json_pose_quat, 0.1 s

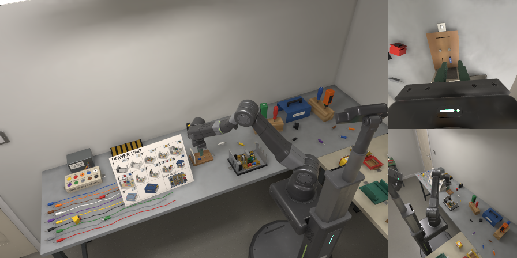R 524 410 84, 0 0 -100, -100 0 0, 26. Base. Camera -724 793 1470, 71 -20 -67, -34 -94 -8
{"arm": {"position": [0.524, 0.410, 0.084], "rotation": [0.003, 0.707, -0.707, 0.000], "gripper": 0.026}, "base": [0.000, 0.000, 0.000]}

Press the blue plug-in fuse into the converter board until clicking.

{"arm": {"position": [0.530, 0.418, 0.081], "rotation": [0.000, 0.707, -0.708, 0.000]}}
